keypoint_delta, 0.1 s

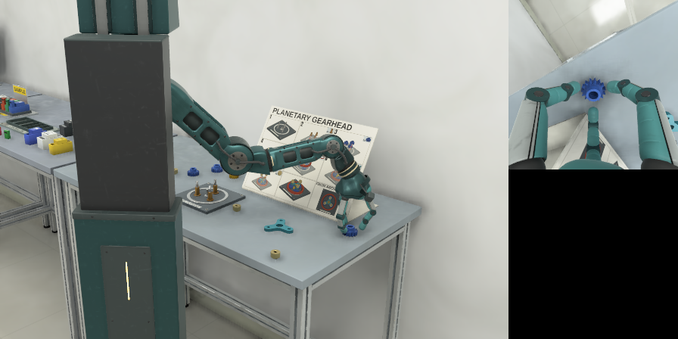R 283 713 1519, 0 100 0, -99 0 17, 49, tips 0 -32 152, 29 16 152, -29 17 152. Base. Camera 745, 0 34 94, 100 -1 0

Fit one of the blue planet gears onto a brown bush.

R500503499480499505521500497t500512500i490494500m510494500 B500500500
